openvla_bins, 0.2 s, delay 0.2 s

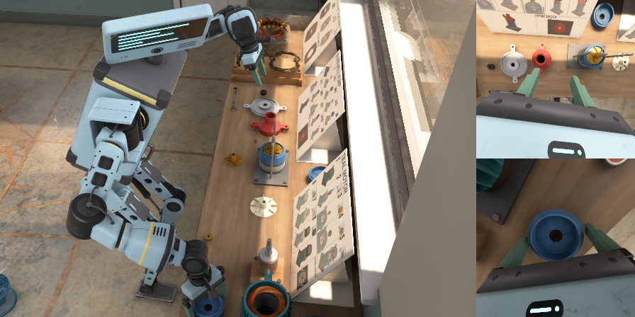R -89 437 1487, 13 81 57, -73 47 -50, 109. L 85 -304 1890, 33 75 57, -28 66 -70, 60. Base. Camera 1360, 0 -73 -68

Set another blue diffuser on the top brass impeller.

128 127 127 128 127 127 197 128 128 128 128 128 128 139 128 128 128
